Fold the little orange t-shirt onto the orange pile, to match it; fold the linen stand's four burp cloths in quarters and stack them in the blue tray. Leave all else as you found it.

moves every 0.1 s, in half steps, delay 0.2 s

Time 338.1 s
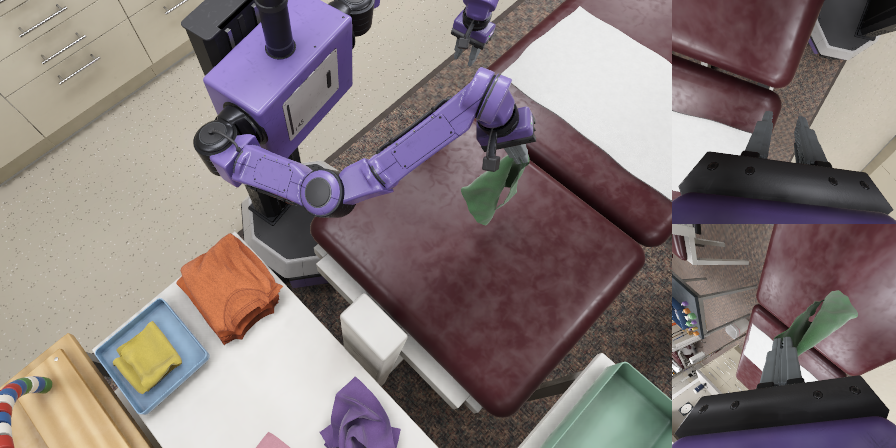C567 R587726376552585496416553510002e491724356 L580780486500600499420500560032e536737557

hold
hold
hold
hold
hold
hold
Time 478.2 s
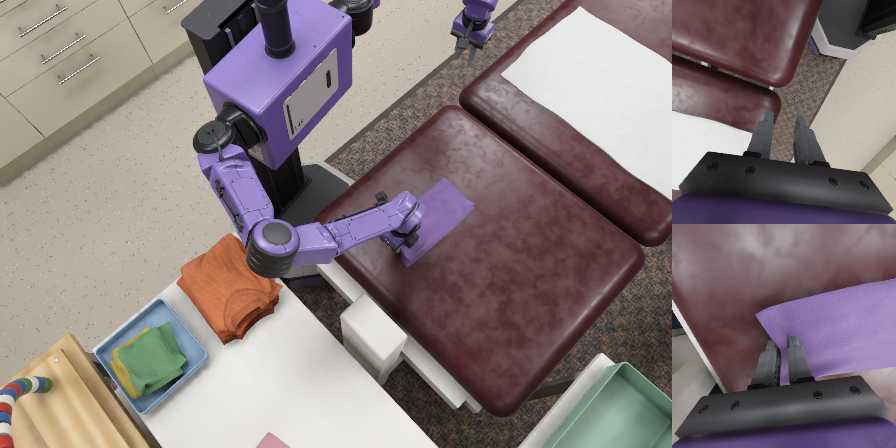C567 R532820366501600501573498569016e464729330 L579780486501600500420501560030e537738557

R504504504500500500495
R504504504500500500495
hold
hold
hold
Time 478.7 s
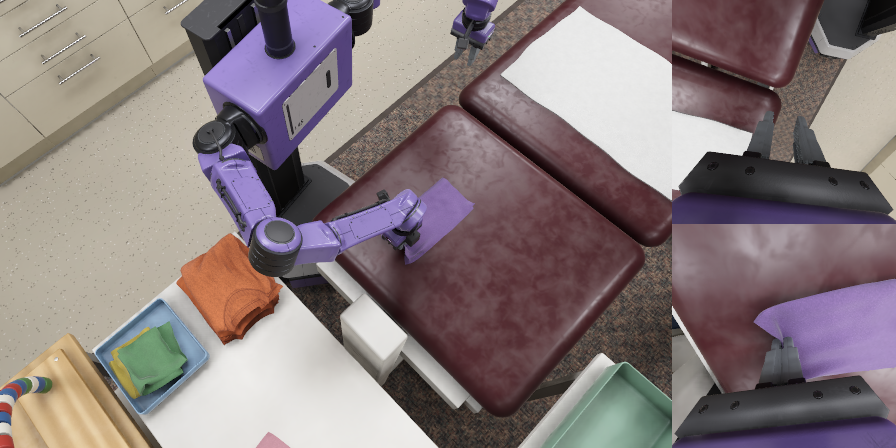C567 R533820367502600501573498569004e465729331 L579780486501600500420501560030e537738557

hold
R504482504500500503500
R509458508e504480507
R513438512499500501500e503472508
R512434514499500501500e504472510
R507454510
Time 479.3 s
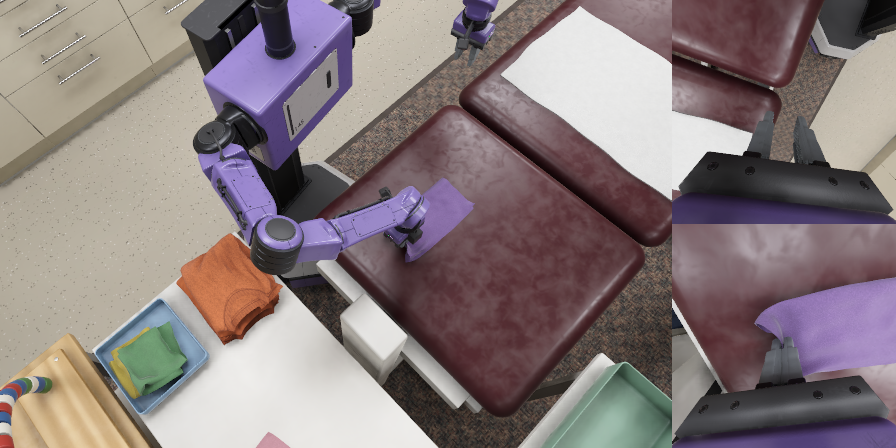C567 R534814368501600501573499568004e466726332 L580780486501600500420500560030e537739557

hold
hold
hold
hold
hold
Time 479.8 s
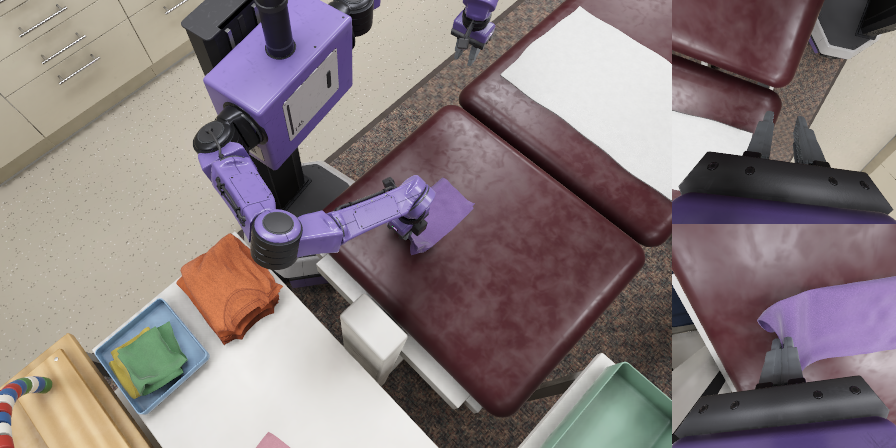C567 R535809369500600500573500568004e466724332 L580780486501600500420500560030e537739557

R484498485
R468498470
R457498459
R452498457e447502474
R454498456e444504474
R457498459e449506479
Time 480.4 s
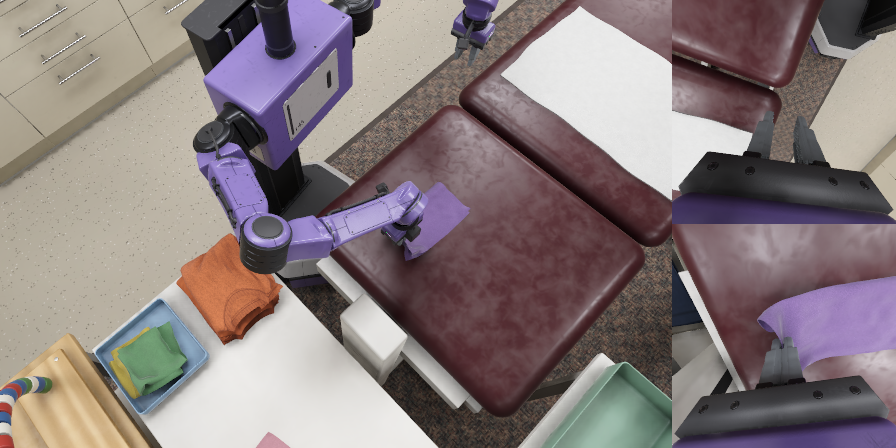C567 R529808363500600500573499568004e459723329 L579780486501600500420500560030e537739557

R470498471
R484500485
R494500494
R499500499499500501500
R500500500
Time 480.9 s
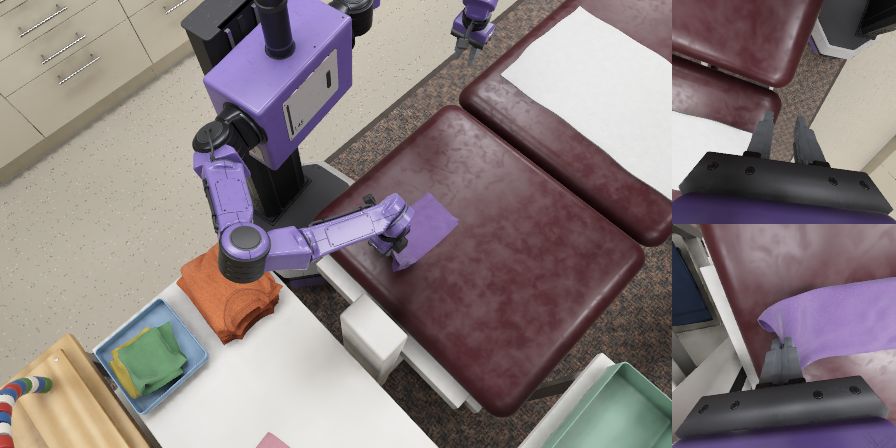C567 R523808358500600500573499569004e451724326 L579780486501600500420500560030e537739557

hold
R504496504499500501500
R519484518494500506500
R533470532490500510500
R545462543488500513500
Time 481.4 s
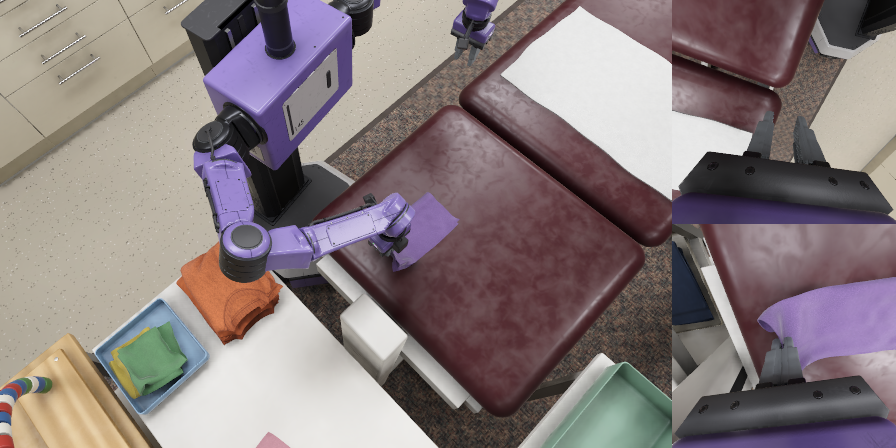C567 R524807359499600499573501568004e453723327 L579780486501600500420501560030e537739557

R548462546486500514500e580470552
R545472543486500514500e576478553
R540480539488500513500e570486554
R539486537488500513500e566490555
R539488537489500512500
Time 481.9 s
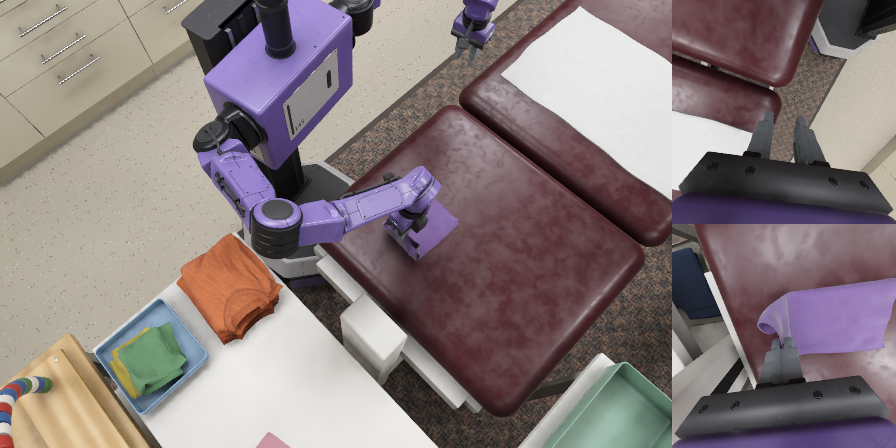C567 R534801367488599490572516568004e470717337 L580780486501600500420500560030e537739557

R539490537487500510500
R539494537486498512500
R540504536486500512500
R540514536488500513500e561524567
R540522536489500512500
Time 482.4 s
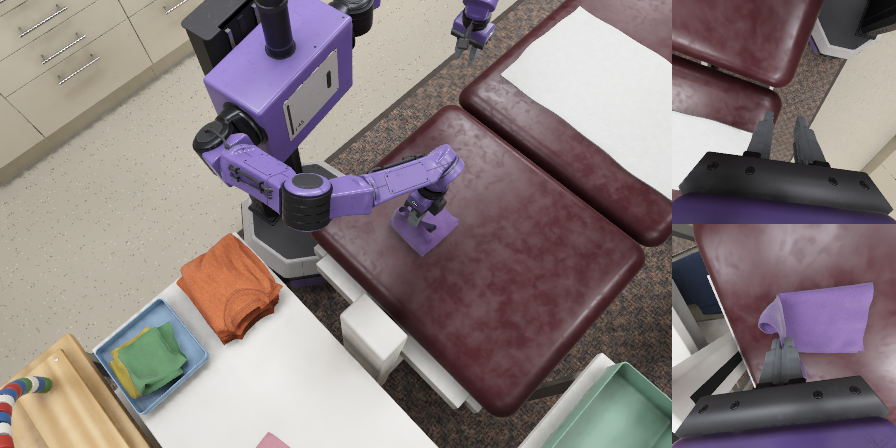C567 R542799375479596480570529566004e484716351 L579780486501600500420500560030e537739557

R540526536489500512500
R539526537489500512500
R539528537487500510500
R539538537487498510500
R536546535487498510500
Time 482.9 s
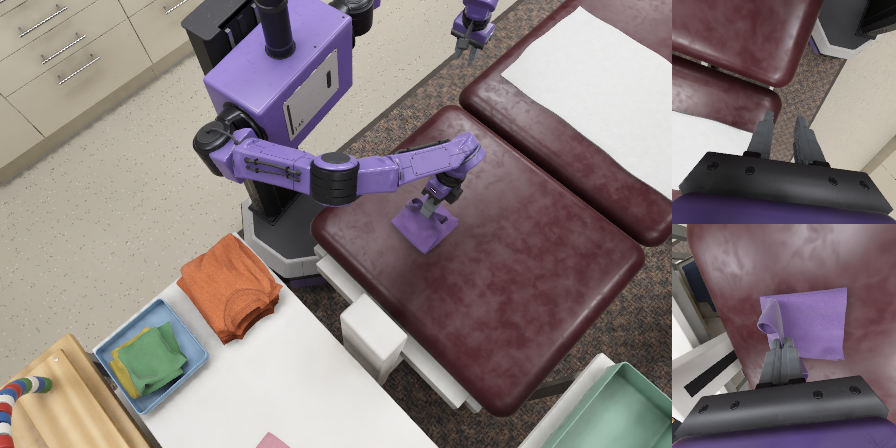C567 R551804383470591473567541563004e496723367 L580780486501600500420500560030e537739557

R532548530490500510500
R528540529492498509500e521588567 Le501500501
R522534524492498506500
R513524512493500504500e502584527
Re499556507 Le503498500
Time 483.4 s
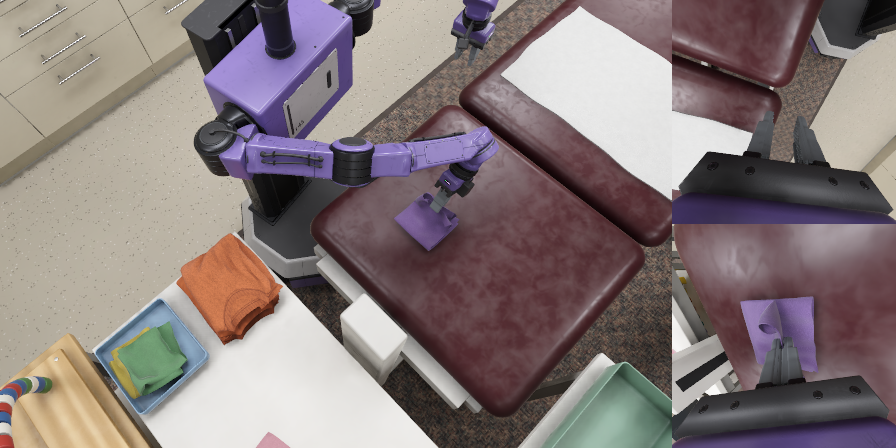C567 R558813390463587466562550560004e502740383 L580780486501600500420500560030e537739557

R500506497
hold
hold
hold
hold
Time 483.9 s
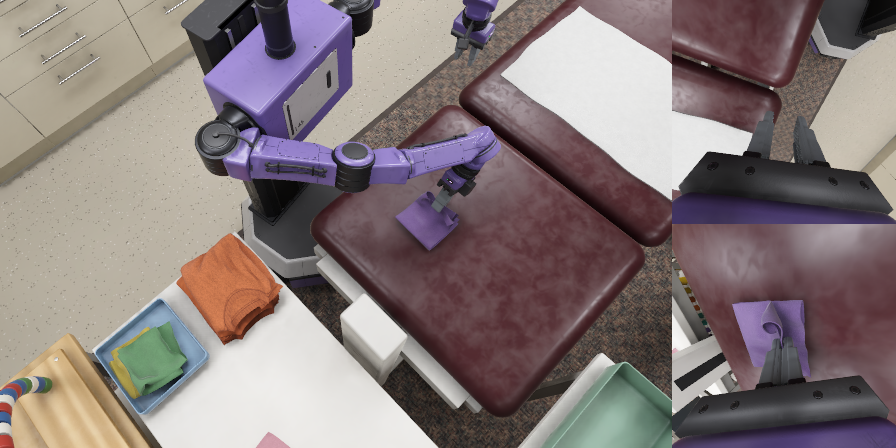C567 R558815390462586464562552559004e502747384 L580780486501600500420500560030e537738557

R500500500500500500506
R501502501e497516500
R501502501e497520500
Re497522497
R501500499500500500509
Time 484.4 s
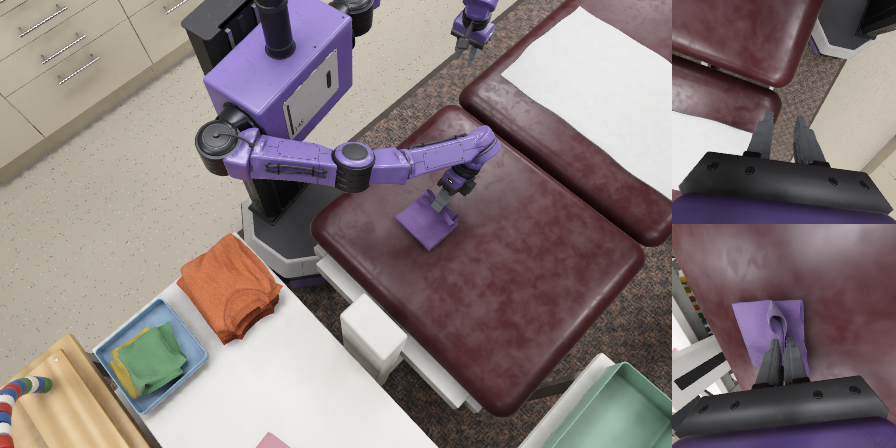C567 R559815391462586465562552559010e502749384 L580780486501600500420501560030e537738557

R500502500
R503502503
R512502511506500494500e499508504
R522502521511500488504
R529502528517500483500
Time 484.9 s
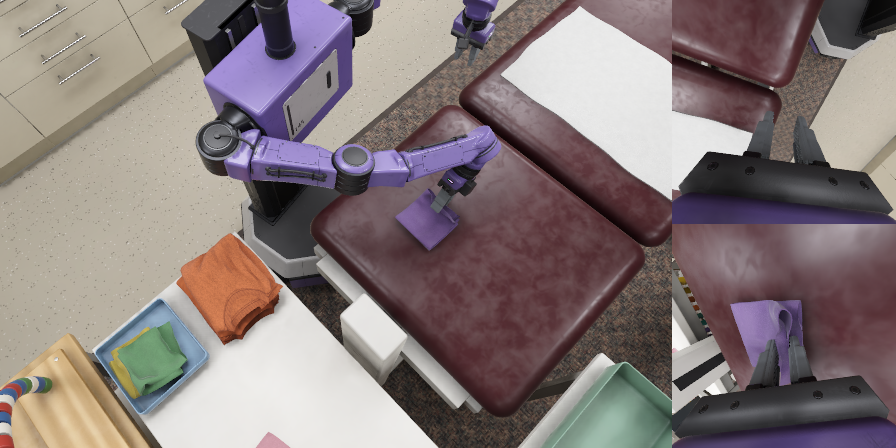C567 R559815391463586465563551559019e502751385 L580780486501600500420501560030e537739557

R530500529518500481506
R525490524519500480500
R516480515521500478506
R509472505521500478500
R503470503521500478506e483486420
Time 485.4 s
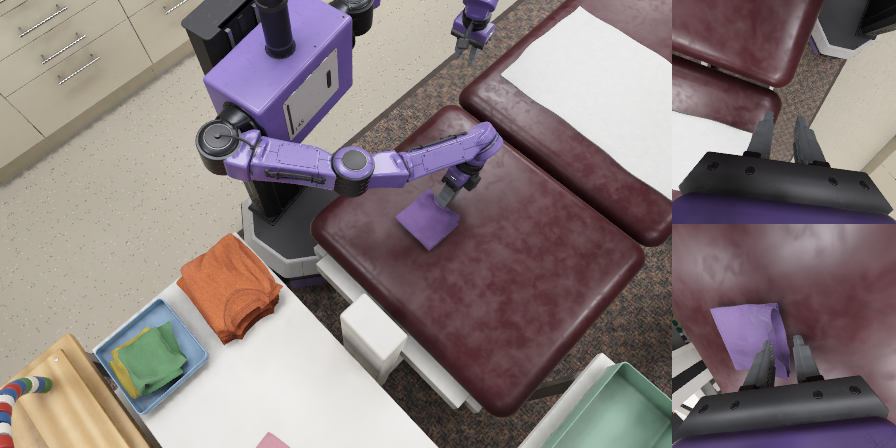C567 R565814396475594477568534564035e501749380 L580780486500600500420500560030e537738557

R496470496526500481500e474496414
R488474489529502484506
R481476482534502485500
R478480479534502485500
R484484485527500490500
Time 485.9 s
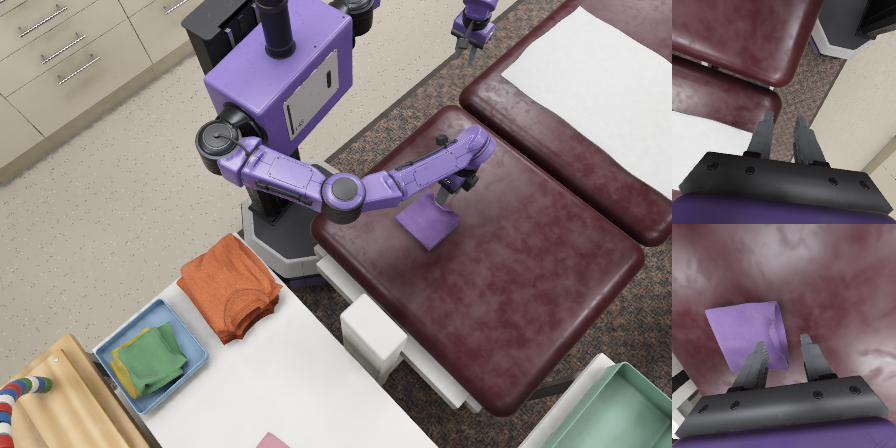C567 R564808395489599495572511568047e495747361 L580780486501600500420501560030e537738557

hold
hold
hold
hold
hold
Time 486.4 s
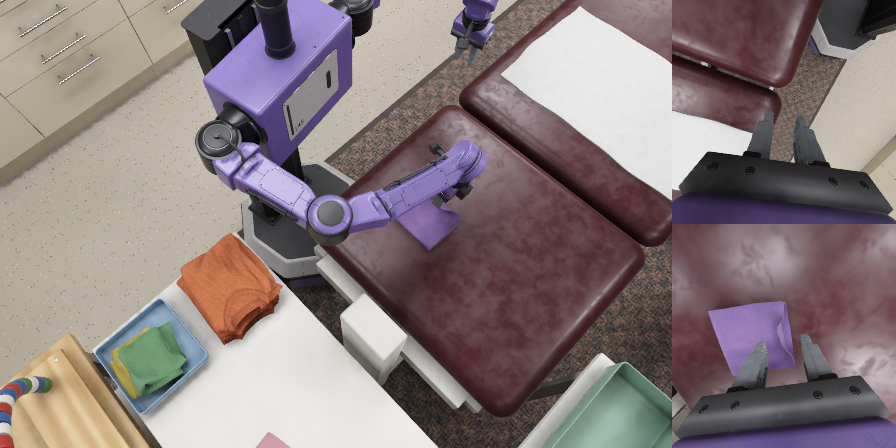C567 R562806394494600507572500569047e490748353 L580780486501600500420500560030e537738557

R497518497494500497500
R497536497490500496497e500518503
R497550497486500495500e499524504
R499550499486500495500e502522507
R499534499e502512504
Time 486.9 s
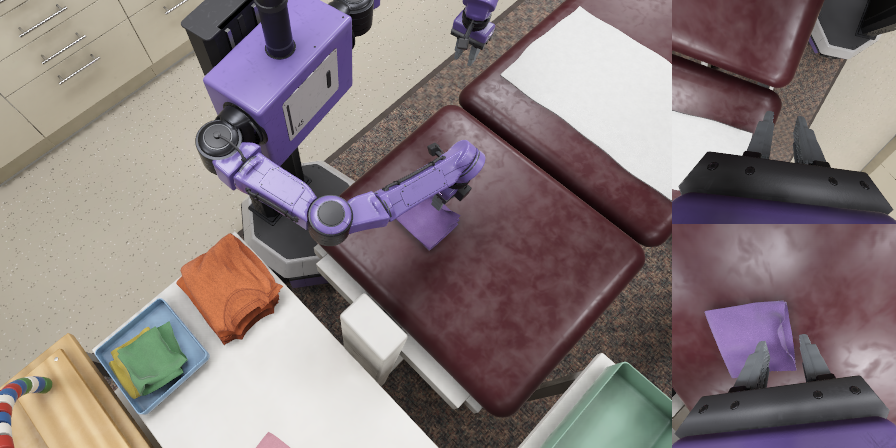C567 R562811393496600502573502569044e490750353 L580780486501600500420501560030e537738557

Re499508501
hold
hold
hold
R501500499
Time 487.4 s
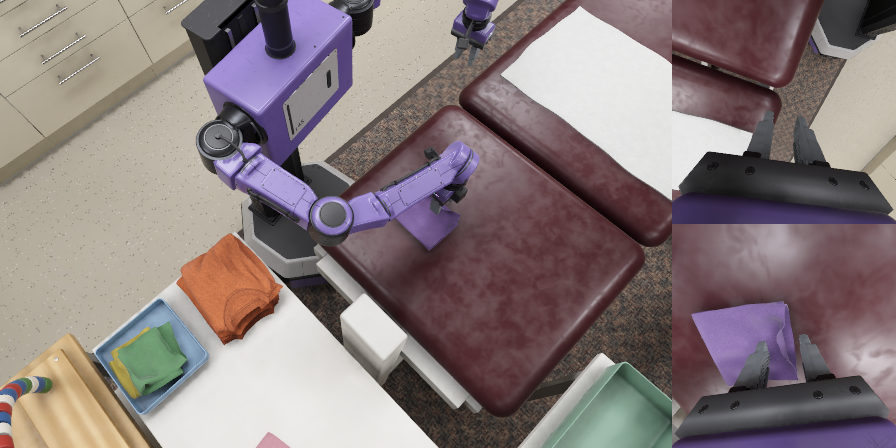C567 R562815393497600498573503569044e490752354 L579780486501600500420500560030e537738557

hold
hold
R500510500
R500520500
R499528499
R499528499
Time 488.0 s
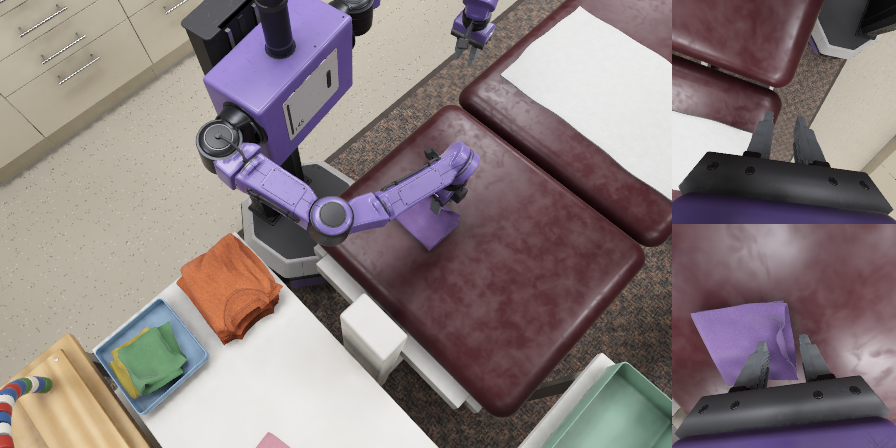C567 R562816393497600498573503569044e490753354 L580780486501600500420500560030e537738557

R496520499
R494510497500500500494
R494506494
R494506494501500499494
R494506494
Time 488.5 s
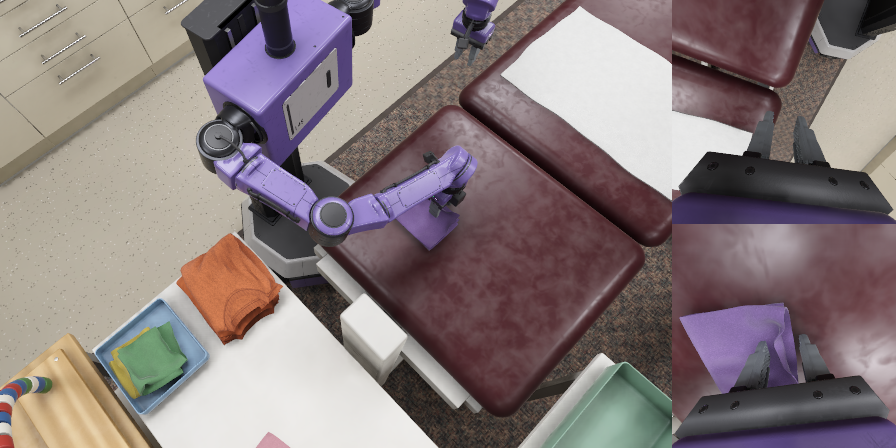C567 R561820393497600498573504569037e490754354 L579780486501600500420501560030e537738557

R494506494500500500492
R493506493
R493506493500500500494
R493506493
R493506493500500500493
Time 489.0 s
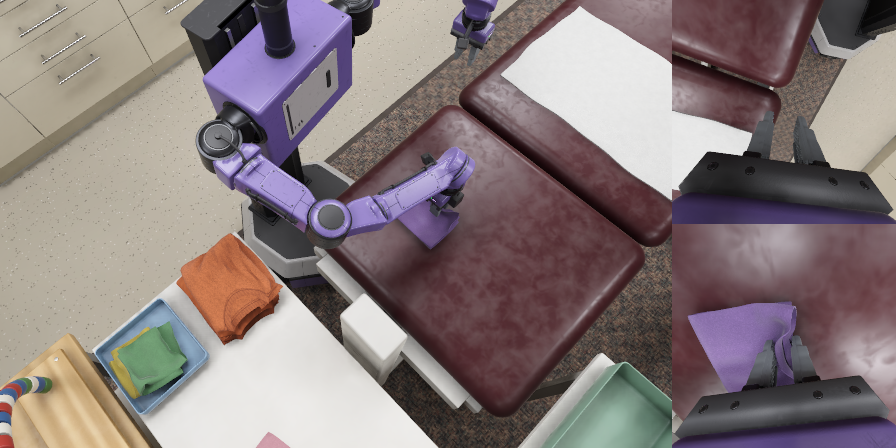C567 R560819392498600497572504569019e489754352 L579780486501600500420501560030e536738557

R494506492
R494506492500502500494
R496506493501502501494
R494506494e494510494
R496506496500500500500
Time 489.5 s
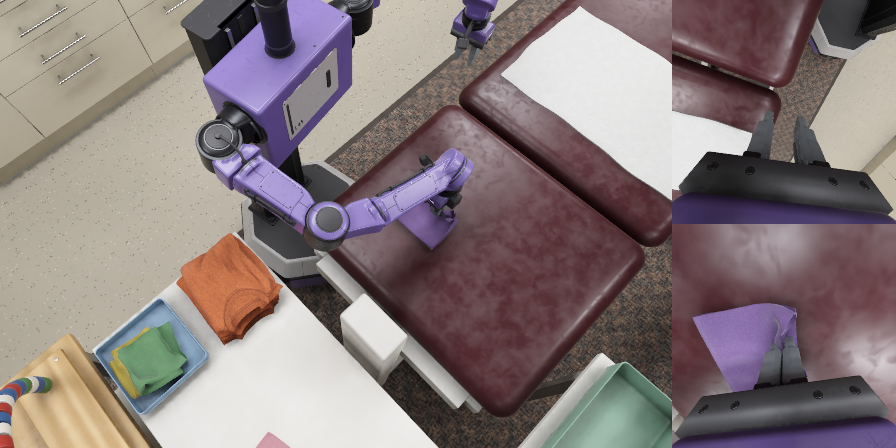C567 R559819390498600497573503569006e488753351 L579780486501600500420501560030e536738557

hold
R499508499500500500490
hold
hold
R493480493
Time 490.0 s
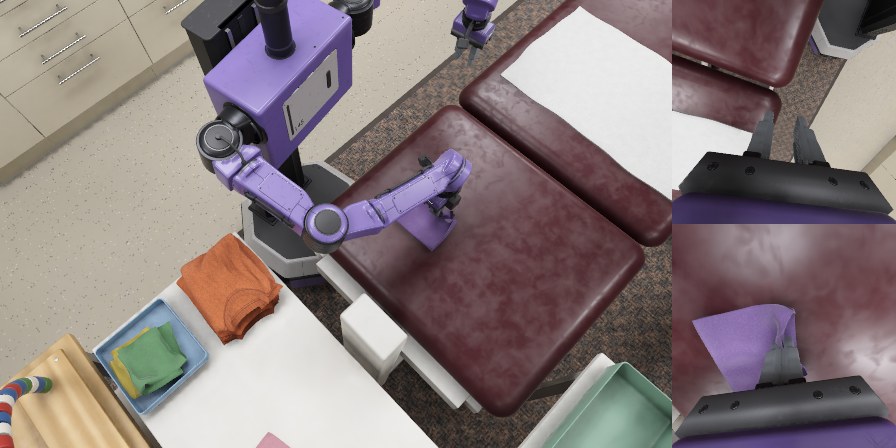C567 R559819390498600498573503568004e487754350 L579780486501600500420501560030e537739557

R487452488501500499500
R485428483504500496500e479466467
R486422486e480464469
R490442490e485478481
R494470494e494488492
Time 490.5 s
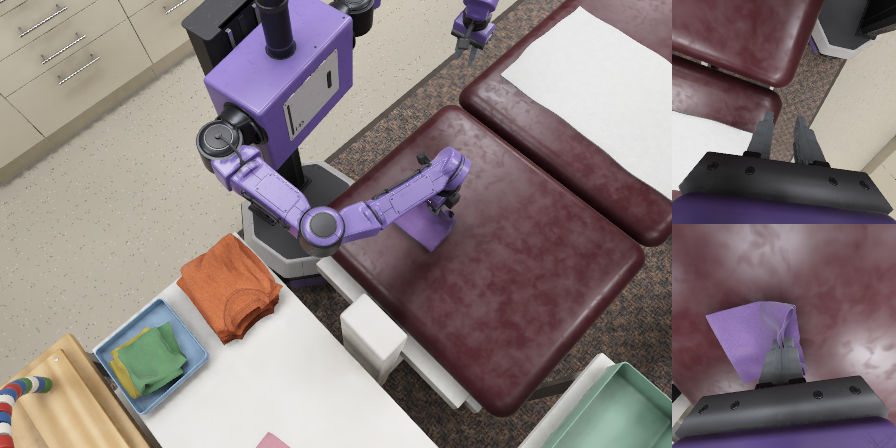C567 R556810388500600499573501568004e484749346 L580780486501600500420500560030e537738557

Re497498497
hold
hold
hold
R500500500501500499500
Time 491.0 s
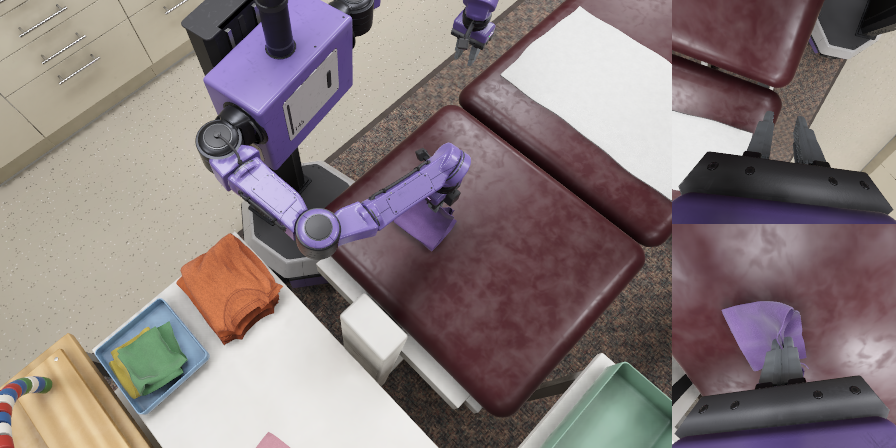C567 R556806387500600500573501568004e484748345 L580780486501600500420500560030e537738557

hold
R503510503493500507500
R506522506482500519500
R509532508472500529500
R510534510468500533500
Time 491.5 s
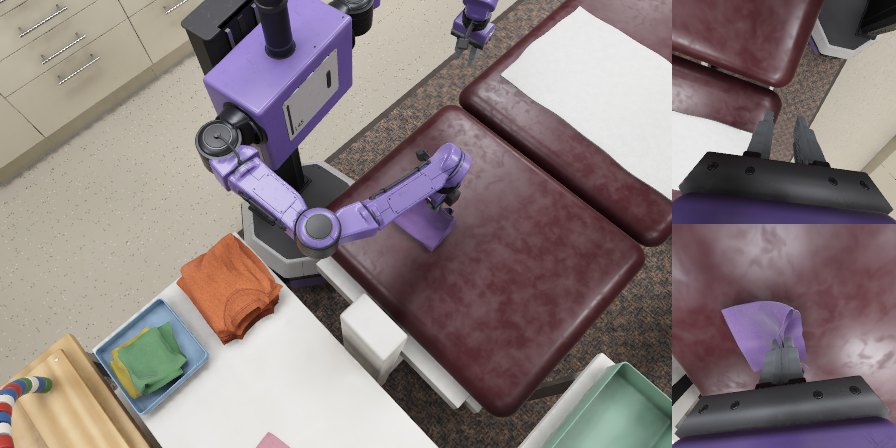C567 R556808387496600496573506568004e486747347 L579780486501600500420501560030e537738557

R510534510468500533500
R510532510467498532510e552514616
R509524508472498526506
R506514508481500517511
R504506504486500512500
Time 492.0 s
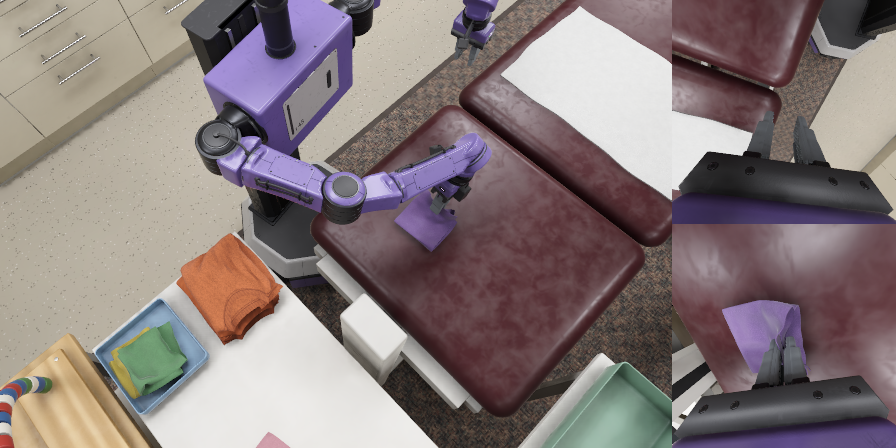C567 R558815389472592474567538564010e498748370 L580780486501600500420500560030e537738557

R503502503490500507500
R510500510497500503500
R520500519504500496504
R529500528508500491500
R533498532511498488505
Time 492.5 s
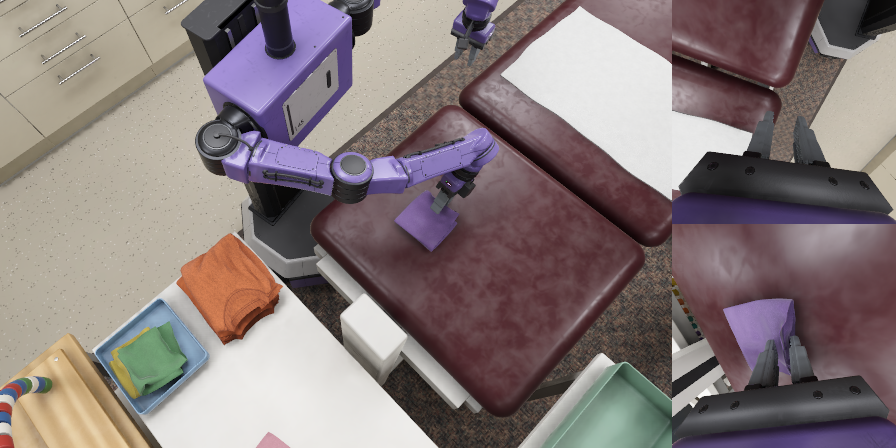C567 R560816391467589470565545561024e501749380 L580780486501600500420500560030e537738557

R526490525515492487500
R513478515521484484505e495486445
R503466506524478484500e481482413
R497460503527474484500
R492468500522468488500
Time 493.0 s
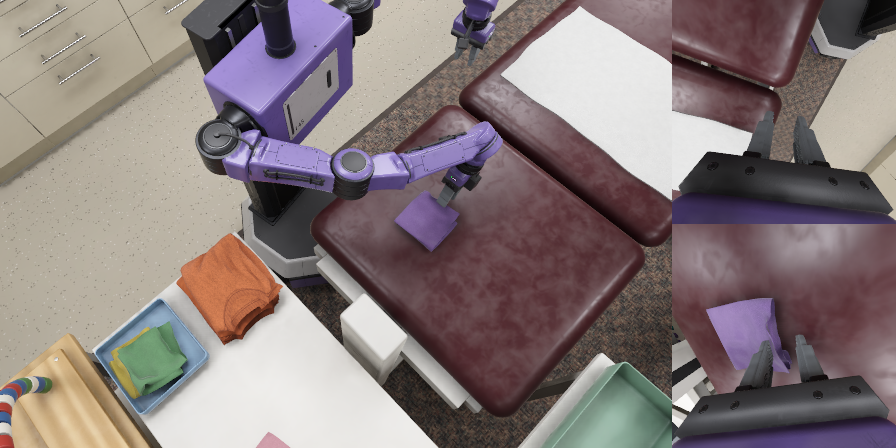C567 R565813396478595479564531570034e500747376 L580780486501600500420501560030e537738557

R486480497517464494500
R482490496511460497500
R480494495508458500503e482510461
R480496495507458501500e482512466
R480496495507458501500e482516469
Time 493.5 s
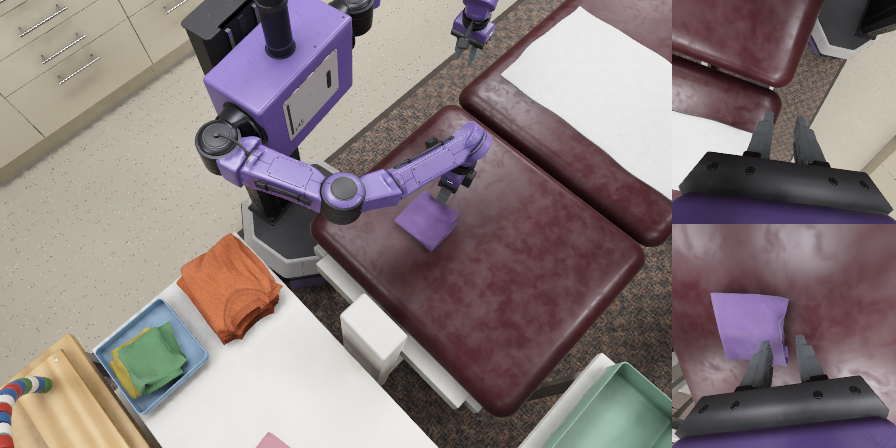C567 R562808396488598486544518588037e496746362 L580780486501600500420500560030e537738557

R480496495506458500500
R480496495507458498500
R480496495507458498500
R479496493508458500503
R479496493507458501500e481516474
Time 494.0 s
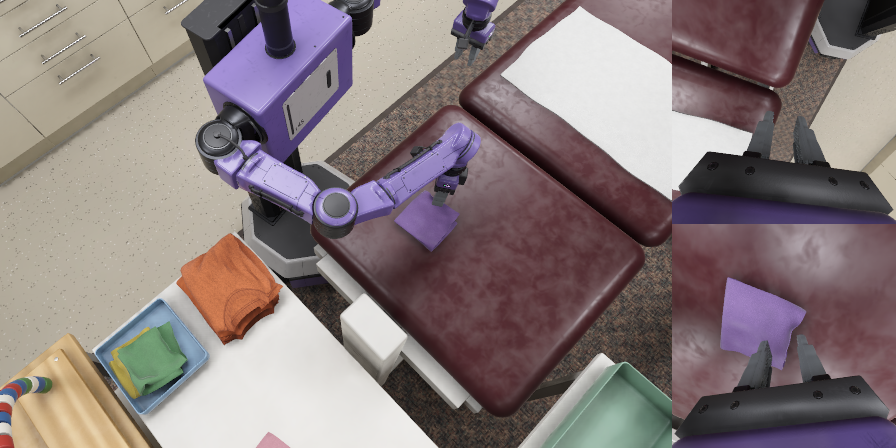C567 R558807395493599488514513598037e491749355 L580780486500600500420500560030e537738557

R480498495506458500500e480520475
R480496495506458500500e483518478
R479496496506458500503e477518475
R479496496506458500500
R480496495506458500500
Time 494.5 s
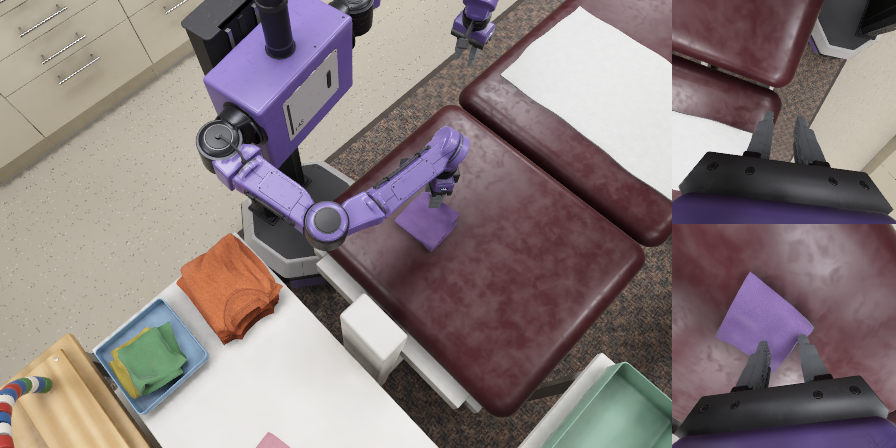C567 R553806394496600491483508598043e487752350 L580780486501600500420501560030e537738557

R480496495508460500500
R479496496508458500500
R477496495507458501500e477520481
R479496496506458500503
R480496495506458500500
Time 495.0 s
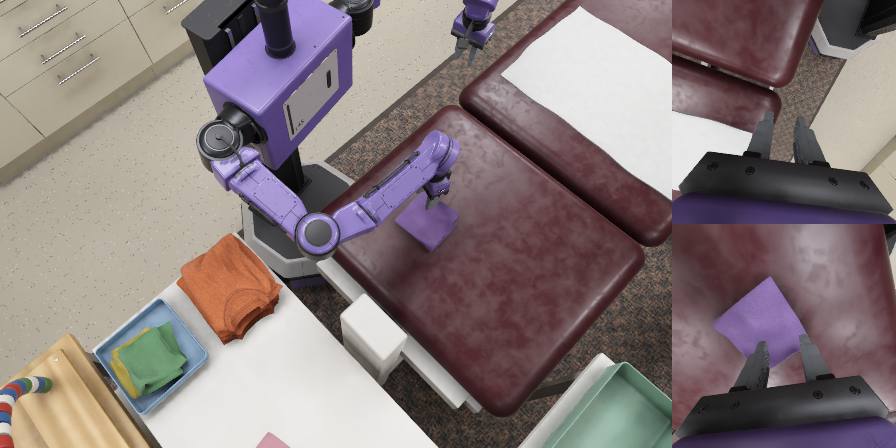C567 R549805393499600496453503588043e482755345 L580780486501600500420500560030e537738557

R479496496507458498500
R484498496506468500500
R490500499
hold
hold
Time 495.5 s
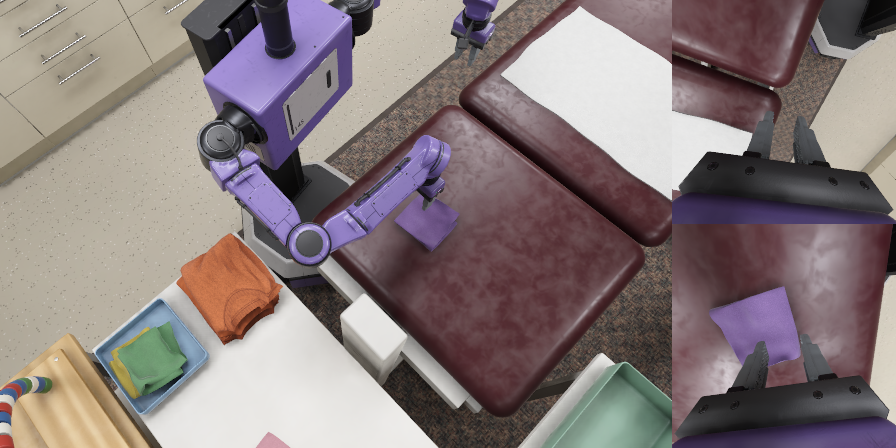C567 R545805392500600500432500573046e478758342 L579780486501600500420500560030e537738557

R496518502499498499500e496518502
R492536500497494497500e490532502
R489552500496492496500e484540502
R490552502494492494500e484536502
R492538503496494496500
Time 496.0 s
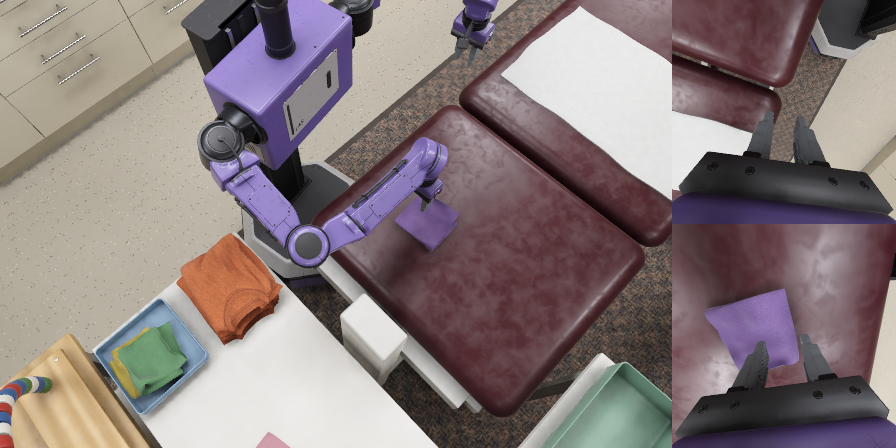C567 R544810392501600499429502571046e477762342 L580780486501600500420501560030e537738557

hold
hold
hold
hold
R500512500
R500522500
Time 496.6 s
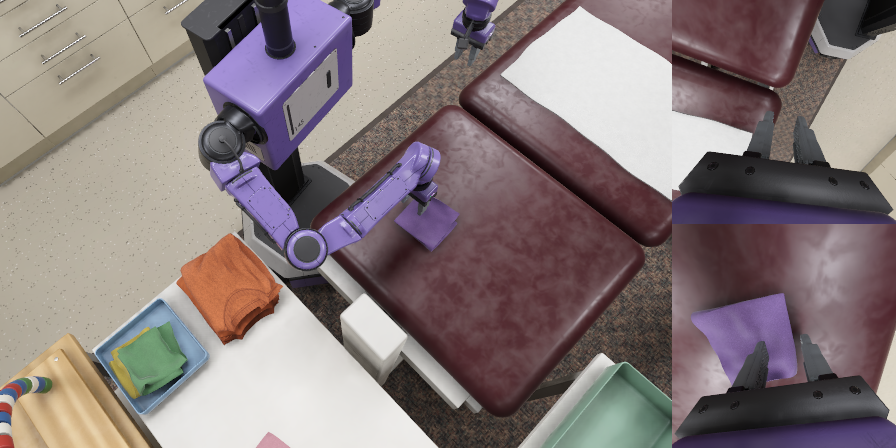C567 R543815392503600497428504569046e476765342 L580780486501600500420500560030e537738557

R500530500
R500530500
R503520497
R504510496500500500492
R506504494
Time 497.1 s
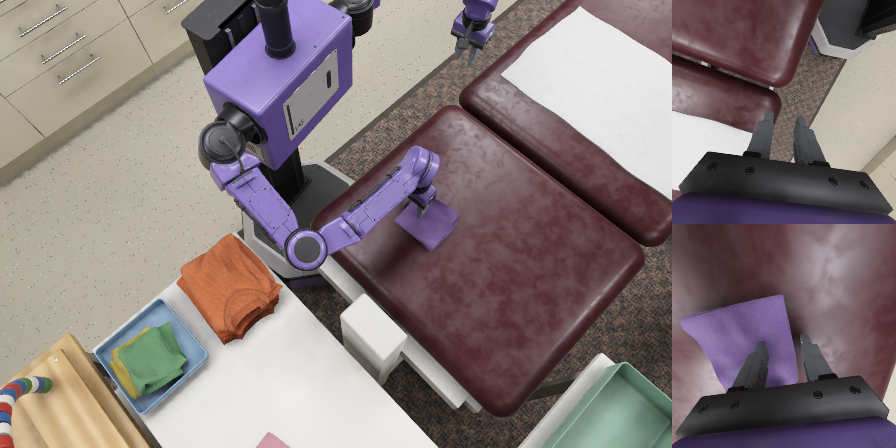C567 R543820392503600497428504569046e475767343 L580780486501600500420500560030e537738557

R506504494500500500493
R506504494e497510503
R506504494500500500492
R507504493
R505504491501500501494
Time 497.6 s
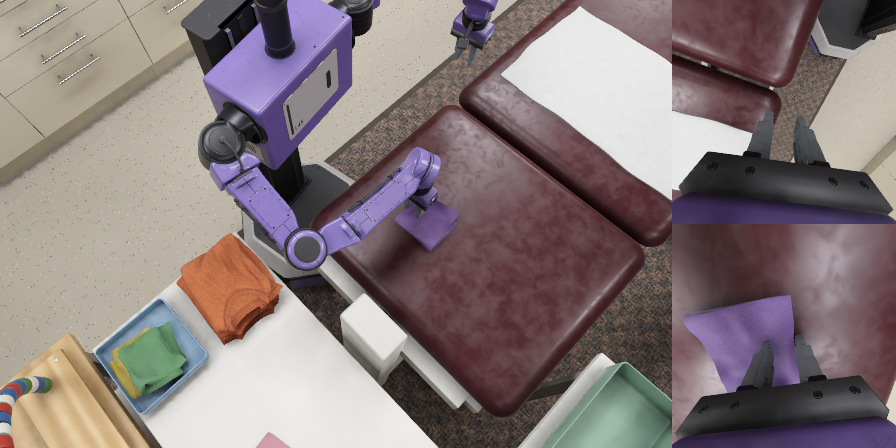C567 R544820391503600497428505569024e475768343 L579780486501600500420501560030e537738557

R505504491
R506504494501500501493
R507504493
R506506494500500500494
R506506494500500500494
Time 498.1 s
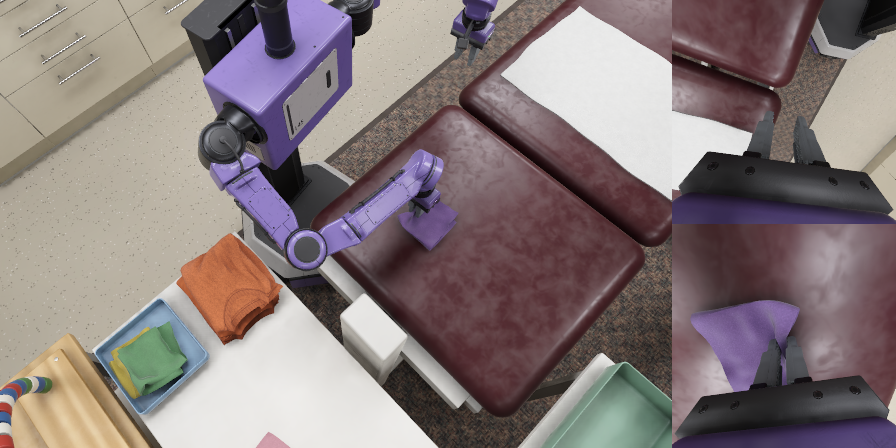C567 R546819390503600497428504569013e475768343 L579780486501600500420501560030e537738557

R504508496
hold
hold
hold
R503478494501500501500
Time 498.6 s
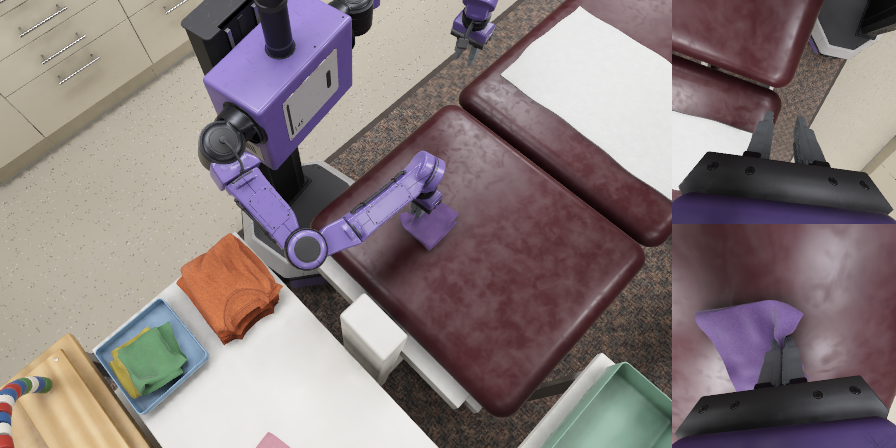C567 R546819389503600497428504569006e476767343 L579780486501600500420501560030e537738557

R508452491503500503490e510474496
R512428487504500504500e514460494
R511422488506500506500e515458495
R507444493
R504470496
hold
